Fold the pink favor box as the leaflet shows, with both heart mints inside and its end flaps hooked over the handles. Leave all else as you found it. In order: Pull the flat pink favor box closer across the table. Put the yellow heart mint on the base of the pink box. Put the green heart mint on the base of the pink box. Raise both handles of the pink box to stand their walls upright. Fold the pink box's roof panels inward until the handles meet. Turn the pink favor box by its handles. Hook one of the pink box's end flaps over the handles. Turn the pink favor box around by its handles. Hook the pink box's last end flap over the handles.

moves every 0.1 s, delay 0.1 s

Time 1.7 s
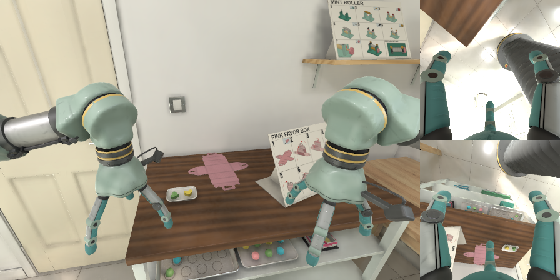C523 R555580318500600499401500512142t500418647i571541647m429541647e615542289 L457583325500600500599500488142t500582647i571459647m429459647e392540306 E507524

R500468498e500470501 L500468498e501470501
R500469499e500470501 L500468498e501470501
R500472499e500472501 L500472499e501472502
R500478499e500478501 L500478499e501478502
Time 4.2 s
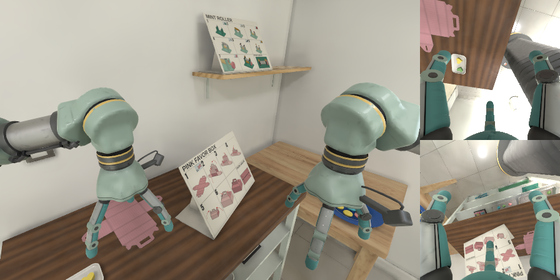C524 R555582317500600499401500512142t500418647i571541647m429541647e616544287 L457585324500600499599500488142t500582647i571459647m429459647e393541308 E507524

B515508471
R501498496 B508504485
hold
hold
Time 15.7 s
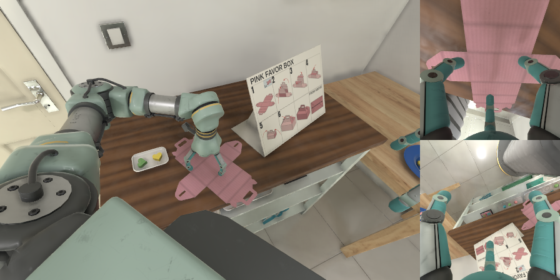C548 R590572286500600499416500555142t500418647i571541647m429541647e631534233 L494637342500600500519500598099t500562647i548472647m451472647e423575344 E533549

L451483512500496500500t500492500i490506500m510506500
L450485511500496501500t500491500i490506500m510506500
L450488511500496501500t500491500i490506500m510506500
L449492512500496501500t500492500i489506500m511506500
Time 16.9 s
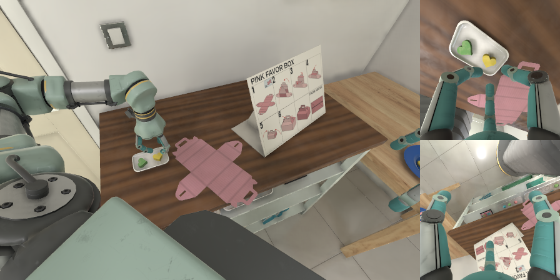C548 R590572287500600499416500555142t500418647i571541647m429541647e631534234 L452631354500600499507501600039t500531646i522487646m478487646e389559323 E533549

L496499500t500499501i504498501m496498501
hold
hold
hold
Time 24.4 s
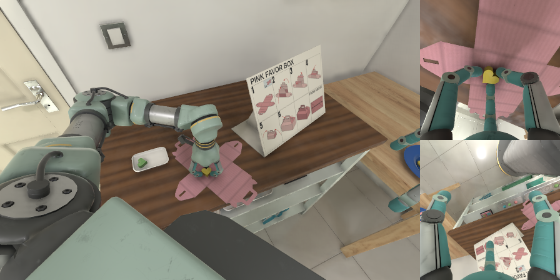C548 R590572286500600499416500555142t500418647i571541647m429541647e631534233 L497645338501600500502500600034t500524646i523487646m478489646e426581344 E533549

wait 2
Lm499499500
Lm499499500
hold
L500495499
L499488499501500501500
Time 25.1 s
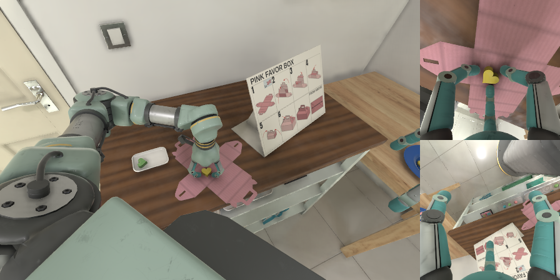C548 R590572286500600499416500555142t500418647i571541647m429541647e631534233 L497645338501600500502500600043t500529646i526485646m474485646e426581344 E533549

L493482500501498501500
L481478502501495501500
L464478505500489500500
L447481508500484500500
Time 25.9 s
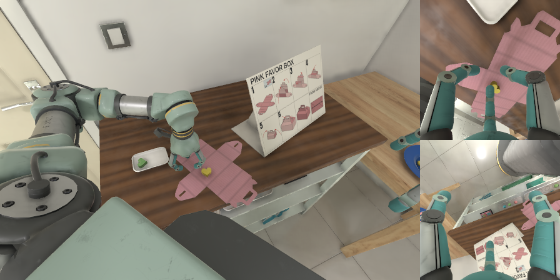C548 R590572286500600499416500555142t500418647i571541647m429541647e631534233 L475636342500600500479500598043t500529646i526485646m474485646e403570334 E533549

L426489512500477500500
L426490512500477500500
L430494510500481501500
L436500507500486501500
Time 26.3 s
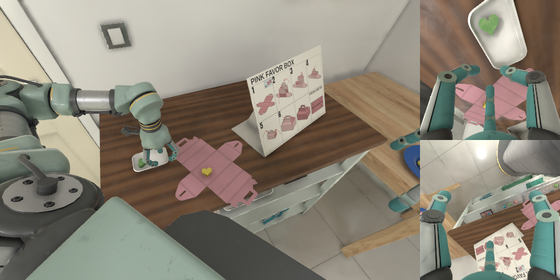C548 R590572287500600499416500555142t500418647i571541647m429541647e631534234 L453633346500600500456500590043t500529646i526485646m474485646e387558320 E533549

L451504504
L469503501
L485501500501499500500
hold
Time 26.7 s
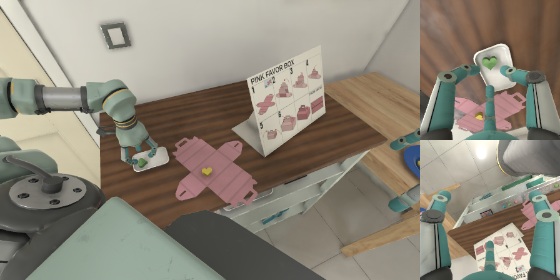C548 R590572287500600499416500555142t500418647i571541647m429541647e632534234 L439634348500600500448500585043t500529646i526485646m474485646e381552314 E533549

hold
hold
hold
L500506498
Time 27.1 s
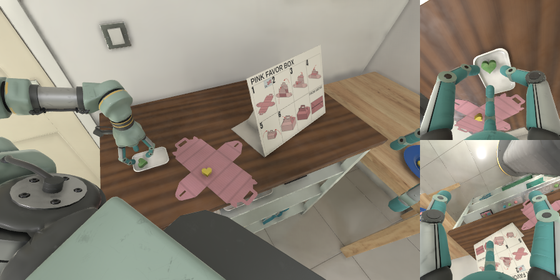C548 R590572287500600499416500555142t500418647i571541647m429541647e631534234 L438634348500600501448499585043t500529646i526485646m474485646e381551313 E533549

L500514499
L500521499499500500500
L501523499
L501521499
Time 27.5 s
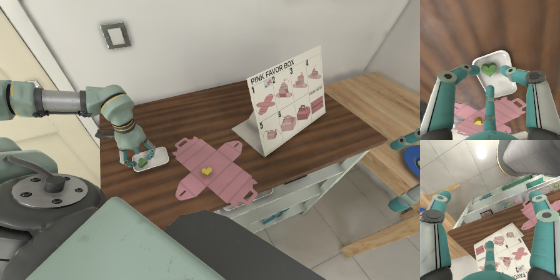C548 R590572287500600499416500555142t500418647i571541647m429541647e631534234 L438639348500600500448500585043t500529646i526485646m474485646e382553314 E533549

L501517498
L500511498
hold
hold
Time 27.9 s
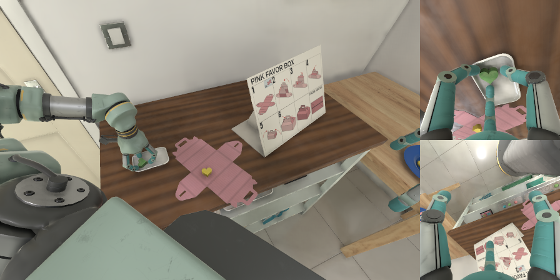C548 R590572287500600499416500555142t500418647i571541647m429541647e631534234 L438644348500600499448500585043t500529646i525485646m474485646e383555316 E533549

hold
Li501500500
hold
Lt500497500i497502500m503502500
Lm504502500
Lt500496500i496502500m504502500
Lt500497500i496502500m504502500
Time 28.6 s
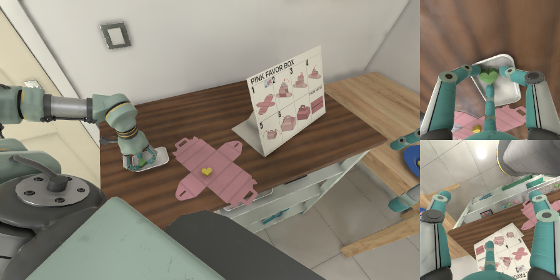C548 R590572287500600499416500555142t500418647i571541647m429541647e631534234 L438644348500600500448500585038t500527646i523487646m477487646e383555316 E533549

Lt500497500i496502500m504502500
Lt500501500i499500500m501500500
Lt500497499i496503498m505503498
Lt500494498i492505496m509505496
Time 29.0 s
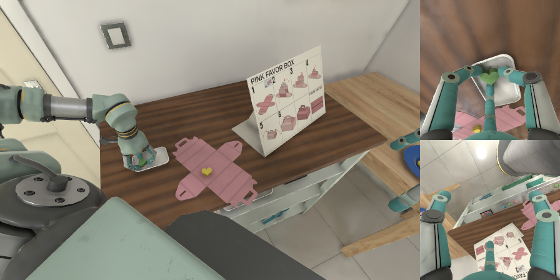C548 R590572287500600499416500555142t500418647i571541647m429541647e631534234 L438644348500600500448500585035t500526646i522487647m478487647e383555316 E533549

Lt500491497i490506495m510506495
Li492505496
Lt500491497i492505497m509506496
Lm508506497
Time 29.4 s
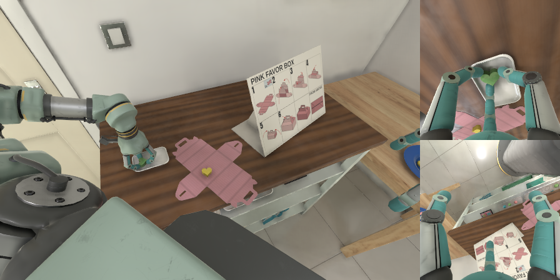C548 R590572287500600499416500555142t500418647i571541647m429541647e631534234 L438644348500600500448500585030t500525646i519489645m480489645e383555316 E533549

Li493506497
hold
hold
R496504500t500508500i493496500m507496500 L501490499501500500500
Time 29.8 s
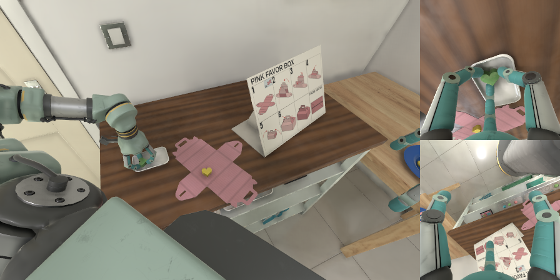C548 R590572287500600499416500555142t500418647i571541647m429541647e631534234 L438644348500600500448500585030t500524646i519488645m480489646e383555316 E533549

R490509502501501501500t500512500i490494500m510494500 L505481499
R482518505502502502500t500511500i490494500m510494500 L519473499501498500500
R476524508502504503500t500508499i491495499m509495499 L536471499500495500500
R472529510503504503500t500506500i491495500m509495500 L554478499500493500500
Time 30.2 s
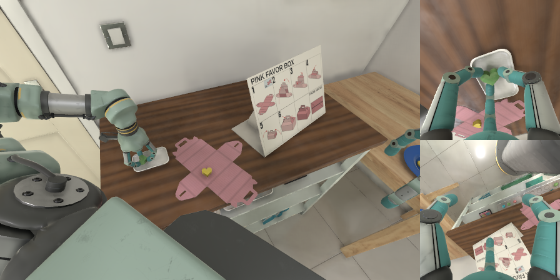C548 R586577288499600501417499556120t500431647i559534647m441534647e631538237 L442638348500600500447500585030t500524646i519488645m480489646e384555317 E533549

R470531511503505503500t500505500i491495500m509495500 L567487500500493500500i494507497m508507496e538533541
R469532511503504503500t500506500i490494500m510494500 L574495500500493500500e548538546
R469532510503504504500t500507500i490494500m510494500 L577499500500493500500e558537548
R469532510503504504500t500508500i490494500m510494500 L578500500500492500500
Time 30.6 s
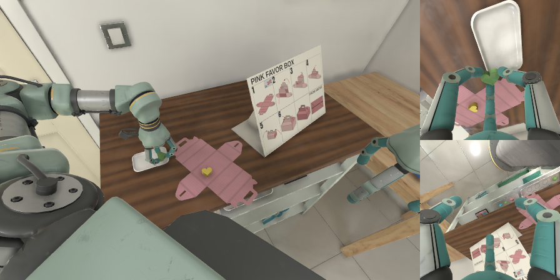C548 R577586292496600503420495560097t500439647i547527647m453527647e629547244 L462636348500600500441500580030t500525646i519489645m480489646e396566329 E533549

R468532510503505504500t500508500i490494500m510494500 L579500500501492500500
R468532510503505504500t500508500i490494500m510494500 L579500500501492499500
R468532510503504504500t500508500i490494500m510494500 L578500499501493499500
R468532510503504504500t500509500i489494500m511494500 L576503499500493499500
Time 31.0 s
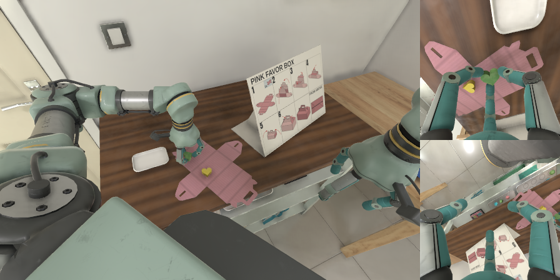C548 R567597296492599506423490563073t500449647i536520647m464520647e625557251 L486637349500600500434500575030t500525646i519489645m480489646e416575341 E533549

R468532510503504503500t500511500i489494500m511494500 L571505499500493500500
R468532510503505503500t500512500i489494500m511494500 L557512499500494500500
R469531510503504503500t500512500i489494500m511494500 L541518499501495500500
R473527508503504503500t500512500i489493500m511494500 L524520498i495507497
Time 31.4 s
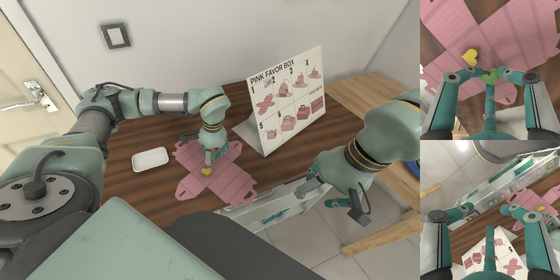C548 R557607299489599510427486567044t500463647i523513647m477513647e620567256 L505640349500600500429500571030t500525646i519489645m480489646e434581346 E533549

R478521506t500513500i490494500m510494500 L511517498
R485513504502502502500t500513500i494497500m505497500 L504511499
Rt500513499i496498499m504498499 L501505499
R497502500t500503499i495497498m505497498
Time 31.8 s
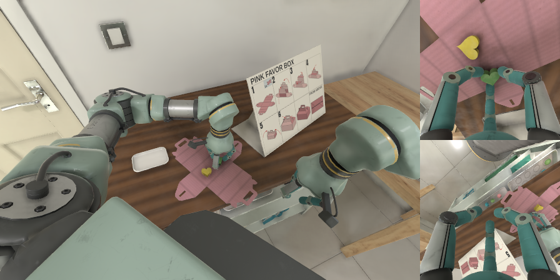C548 R552612301488599512429483568020t500479647i514508647m485509647e617572259 L508644349500600501428500570030t500525646i519490645m480489646e437584346 E533549

Rt500509496i486492492m515491492
R500499499500500500500t500503500i499499500m501499500 Li495506498m507507497
Rt500508497i492495495m508496495
R500499499t500498502i506504503m494504503 Lt500493497i496505498m505506497
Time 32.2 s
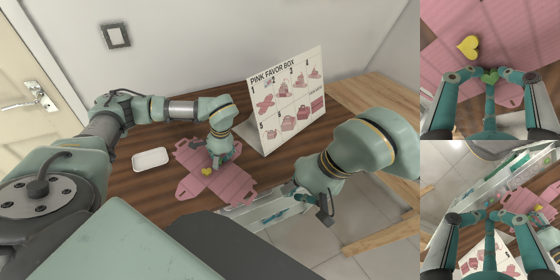C548 R551612302487598512429483568005t500485645i508504644m492504644e616572259 L508645349500600501428500570030t500524646i519491645m480489646e437584346 E533549

R498502499t500501500i500501500m501500500 Lt500498500i499500500m502502499
R496506501t500505498i493497496m507496496 Lt500502500i501497500m500500499
R492512503501500501500t500499501i501501501m499501501 Lt500504500i503496500m500499499
R488517505t500498502i506503503m494504503 L500497499i503497500m499499499
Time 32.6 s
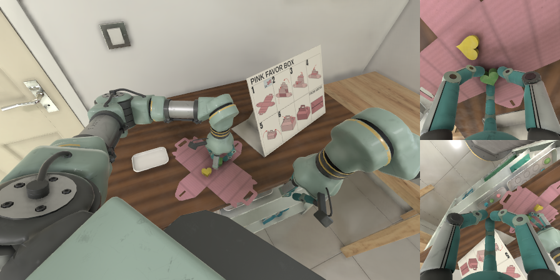C548 R550614302487598512429483568001t500488644i507503643m493503643e616574260 L508645349500600501428500570032t500525646i520490645m479489646e437584346 E533549

R485521506502500502500 L500492499500499500500t500502500i503497500m498498500
R484524508502500502500 L498485500499499500500i503497501m497498501
R483525508502500502500 L490480505498499499500t500501501
R482526508502500502500m499500500 L478478512497499497500
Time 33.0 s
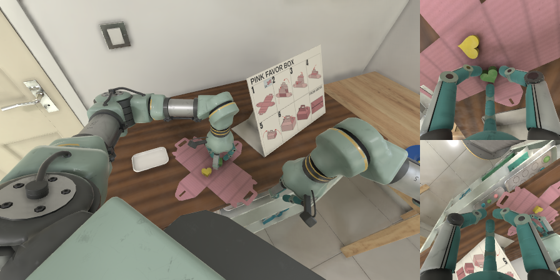C548 R546621305486598514429480568014t500484647i513507646m487508647e612580261 L507642349500600500428500569038t500528646i523487646m476487646e437583346 E533549

R482526508502500502500 L462481522495500495500
R482525509503500502500 L449484530493500493500
R482525509 L440489535492500492500
R484526509502500502500 L437491538492500491500
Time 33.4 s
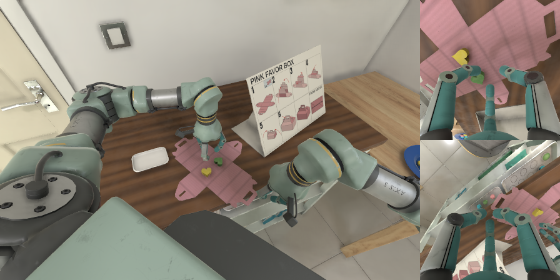C548 R540629308484597516430477567014t500484647i513507647m487508646e608586262 L494637357506600493428509569040t500528647i524487646m476487646e422578343 E533549

R485526509502500502500 L437494539492500491500
R488525509 L439498540492500491500
R490521508 L446504539493500492500
R493516506501500501500 L455508535495500494500
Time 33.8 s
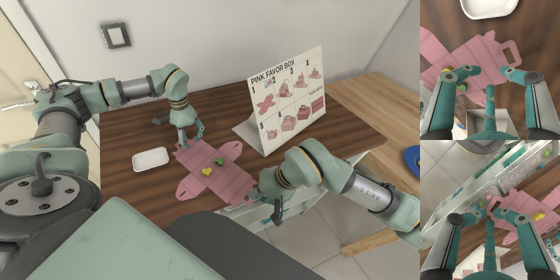C548 R536637311482597517430475567014t500484647i513507647m487508646e604592263 L477636369515598485429522567040t500528647i524487646m476487646e410574337 E533549

L470507525497500496500
R498504501 L483504513
hold
hold
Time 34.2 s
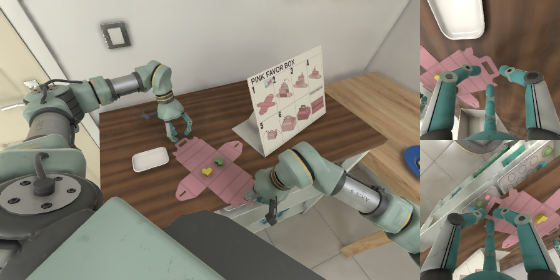C548 R535640312481597517430475567014t500484647i513507647m487508646e603594262 L469639375519596482430526567040t500528647i524487646m476487646e408573336 E533549

hold
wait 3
R500498498
R501497497
hold
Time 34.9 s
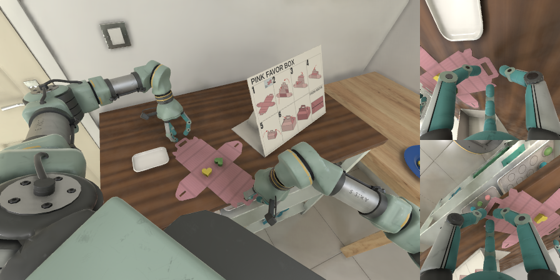C548 R535640312481597517430475567014t500484647i513507647m487508646e603594262 L469639375519597482430526567040t500528647i524487646m476487646e408573336 E533549

R501498498
hold
hold
R500501499 L501502499t500491500i494503501m507504500
R500504499 L502505499t500487500i490505501m510505500
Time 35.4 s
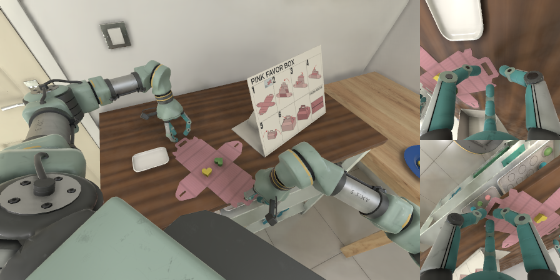C548 R535640312481597518430474567014t500484647i513507647m487508646e603594262 L469639375519597482430526567037t500527647i523487646m477487647e408573336 E533549

R500506499501500500500 L503508499i490505500m510505500
R500508500 L503510498t500496498i495503498m505503498
R500510500 L503511498t500498500i497502500m502501500
R499511500 L502512497t500497499i497502499m503502499
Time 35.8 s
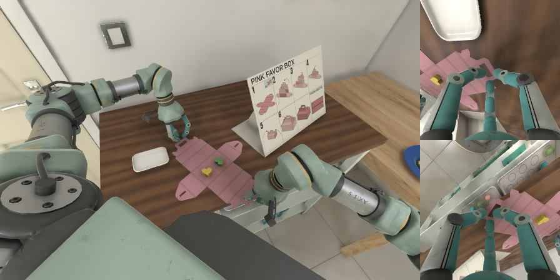C548 R535642312481597518430474567014t500484647i513507647m487508646e603596262 L470642375519597482430526567017t500516646i514492646m486492646e409575336 E533549

R499510500 L502510497501500500500t500493498i493504497m506504497
R498508501 L502508497t500500501i499500500m501500500
R495505503 L505504494t500502501m499499501
R493502505 L507502492i503498502
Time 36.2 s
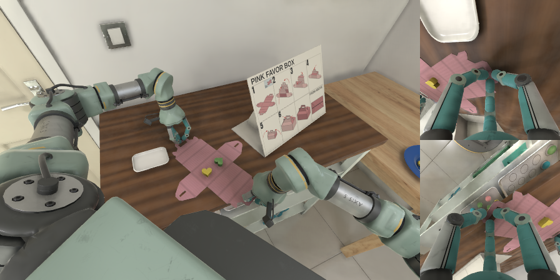C548 R535645313481597518430474567014t500484647i513507647m487508646e602598261 L470645375519597482430526567011t500513646i511493646m488493645e409576336 E533549

R493500505 L508500491t500503501
R495499504
hold
Rt500502499
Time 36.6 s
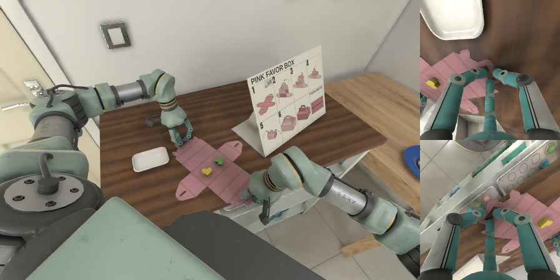C548 R533645315482597518430474567016t500482647i513507647m487508646e600598263 L472645374519597483430525567015t500516647i513492647m487492646e409576337 E533549

R499496500501500501500t500503499 L502498497498501499500
R500492499502500502500 L502495497497501498500
R501489498506500506500 L501491498494500494500
R502487497510500510500t500504499 L500488499491500490500
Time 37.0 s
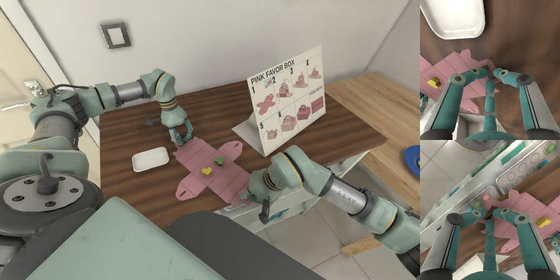C548 R533644315480596520431472566016t500482647i513507647m487508646e601598262 L472644373520596481431528567016t500518648i513492647m487492646e410576336 E533549

R503487496515500515500 L498487500486500485500
R503487495518500519500 L497487500482500481500t500496498
R503488495521500522500t500505498 L498487501479500478500t500495498
R503488496521500522500t500506498 L499487500479500477500t500494498
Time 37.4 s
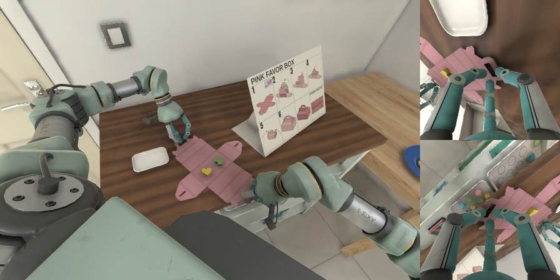C548 R533640314464587534437451560016t500482648i513507647m487508646e606606249 L471641374535587466437549560017t500520648i513492647m487492646e410577337 E533549

R502488498519500520500t500506497 L502486499481500479500t500493497
R499487501516500516500t500507497 L504486496485500483500t500492497
R496487503511500511500 L507487493490500488500t500491497
R494488505 L509488491t500491497
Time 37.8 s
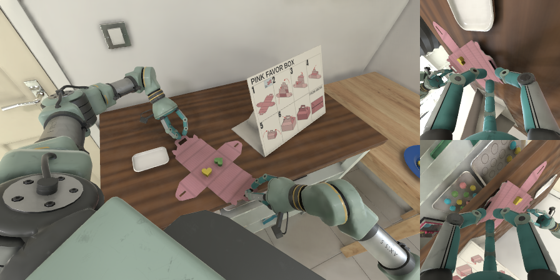C548 R533636315450572548448431550013t500486646i513507647m487508646e607615236 L471636374550572453447569550015t500516646i513492647m487492646e414578339 E533549

R496490503t500504499 L506491494t500494498
R500494499t500501500 L500494499
R506504492502500501500e505502488 L494504504498500499500t500500501
R511515488502500502500t500499500e506506477 L490514508498500499500t500501501
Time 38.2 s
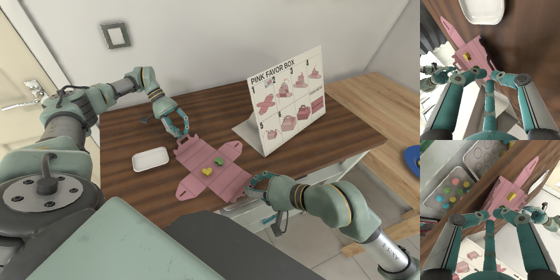C548 R533634315448570550450428548011t500489645i513507647m487508646e607615235 L472635373552570451450572548011t500510645i513492647m487492646e414578339 E533549

R511522488502500502500t500498501 L490521508498500498500t500502501
R508522491502500503500t500497501 L493521505498500498500t500503501
R505516495t500497501 L496515502t500503501
R502509497 Lt500503501
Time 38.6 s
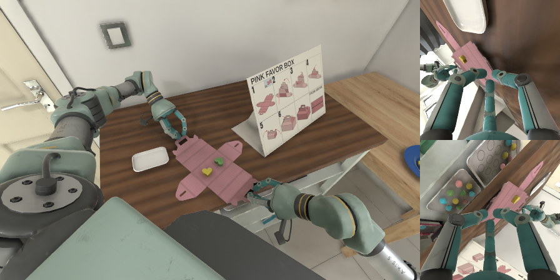C548 R535641312447567551452426547013t500486646i513507647m487508646e607618227 L469641376554567449451574546013t500513646i513492647m487492646e419581340 E533549

hold
hold
hold
hold
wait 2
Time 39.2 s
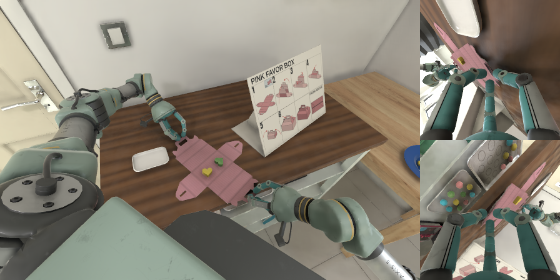C548 R535642312446567551452426546014t500485646i513507647m487508646e607619226 L469642376554567449451574546014t500515647i513492647m487492646e420582340 E533549

L501498497
hold
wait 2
R501499499 L500500498502500502500
R501500500500499499500 L499502497504500503500
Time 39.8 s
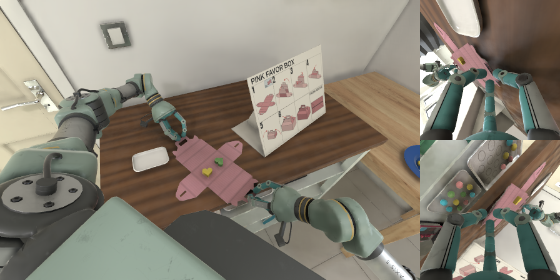C548 R535642312446567551452426546014t500485646i513507647m487508646e607619226 L469642376553567449451574546014t500515647i513492647m487492646e420582340 E533549

R500501500 L500503497505500504500
R499501501 L501503496
R497501501499500499500 L503501495
R497500502 L504500494500500500500
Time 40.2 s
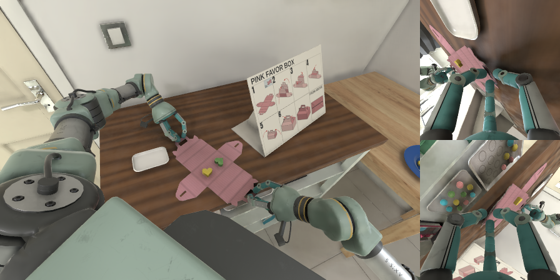C548 R535642313447568551451426546014t500485646i513507647m487508646e607619227 L469643375551571452449570549014t500515647i513492647m487492646e417582339 E533549

R497500502500500500500 L504498494497500497500
R497499502501500501500 L504496495496500496500
L503496496496500496500
hold
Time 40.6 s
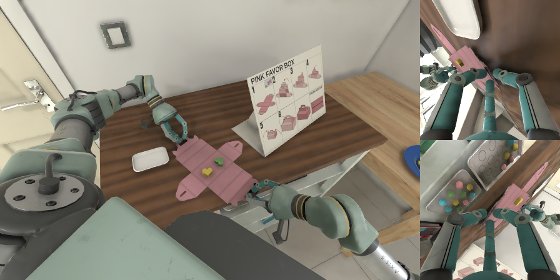C548 R534643314446567551451426546014t500485646i513507647m487508646e606619228 L470643374553568450451573547014t500515647i513492647m487492646e418582339 E533549

hold
hold
hold
R500497499t500503500i496498500m503498500 L500496498t500496500i497502500m503502500
R499494499t500504500m504498500 L501494498t500495500i496503500
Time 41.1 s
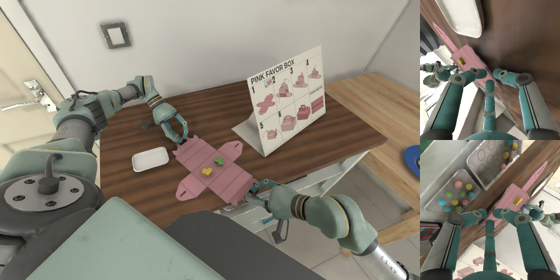C548 R534643314446567551451426546014t500485646i513507647m487508646e606619228 L471643374554567449452574546014t500515647i513492647m487492646e419582339 E533549

R498490500501500501500t500504500i495498500m504498500 L501490497t500495500i496503500m504502500
R497486501t500504500i495497500m504498500 L503486496t500495500i495503500m504502500
R497484502499500499500i495497500m504498500 L504483494501500501500t500499500i495503500
R496481503497501497500t500499500i495497500m504497500 L506480493503500503500i495503499m504503500
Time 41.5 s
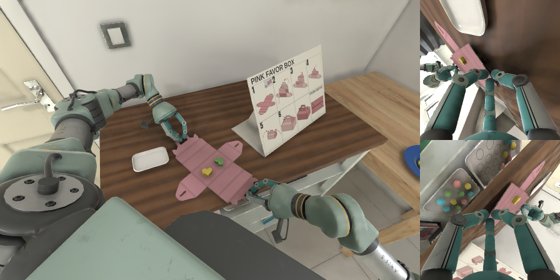C548 R533640314446566551452425546004t500489647i508505647m491505647e606618230 L471640374554567449452574546005t500510647i509495647m491494647e417581339 E533549

R493476506496500495500m505497500 L508475490504500504500i495503499m504503500
R489470508495500495500t500507497i492495495m507496496 L511470488505500505500t500500499m504503500
R485467512495500494500t500517491i481489485m518490486 L514467485505500506500t500488494i487508491m511506492
R483467514494500494500t500525485i472484474m527485475e494469551 L517467482506500506500t500479488i477514481m522512482
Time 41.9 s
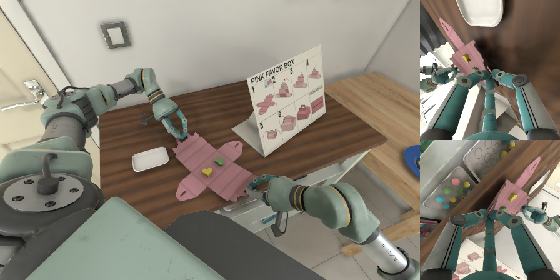C548 R531633316449571549449429549000t500489647i506503647m494503647e606613240 L473633372551571451449570549002t500512647i506497648m493496648e412577338 E533549

R482469515493500492500t500525484i471483473m528484474 L518469481507500507500t500473483i469517472m529516473
R482472515492500491500 L519472480508500508500i471517473
R481475516491500490500 L519474480509500509500m528516475
R481477517491500490500 L520477480509500510500
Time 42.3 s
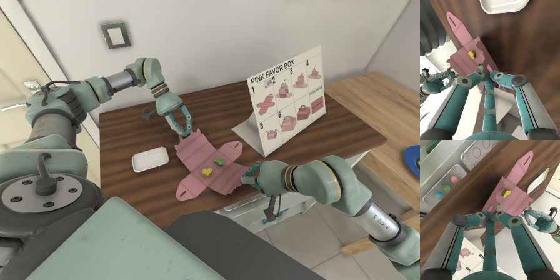C548 R526625321455578543443438554000t500492645i505503646m495503646e603603256 L478625367545578457443562554000t500508646i505497646m495496646e408573336 E533549

R480480517492500491500 L520480479508500509500
R480483517493500493500 L520484479507500507500
R480487517494500494500 L520487479506500505500
R479489518495500496500i472483474 L521489479504500504500
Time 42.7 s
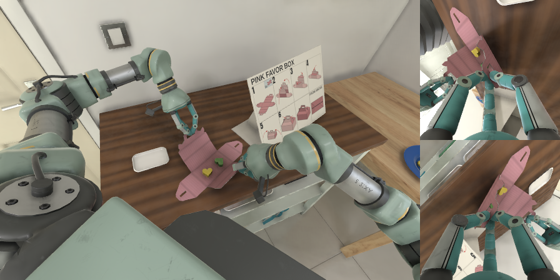C548 R521619326463586536438448559000t500492645i504503646m495504646e596592269 L484619362537586465438551559000t500508645i505496646m495496646e408571337 E533549

R477493520497500497500 L523493476503500503500t500477485
R475497522 L525497474501500501500
R479502518502500502500t500522486 L522501477497501498500t500481488i475516478m523515480
R484505514505500506500t500518489i475483478m524484479 L516505483494501494500t500485492i480514484m519513485
